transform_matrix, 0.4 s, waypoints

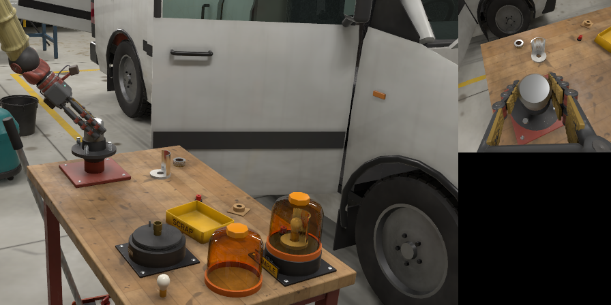R 497 245 150, 70 -6 -71, -9 -100 0, 56. Camera 378 -1473 723, 28 89 -35, 96 -27 7
matrix: 0.707 -0.090 0.701 0.497 -0.062 -0.996 -0.065 0.245 0.704 0.002 -0.710 0.150; gripper: 0.056

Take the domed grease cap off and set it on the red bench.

matrix: 0.707 -0.090 0.702 0.498 -0.063 -0.996 -0.064 0.242 0.705 0.001 -0.709 0.209; gripper: 0.030
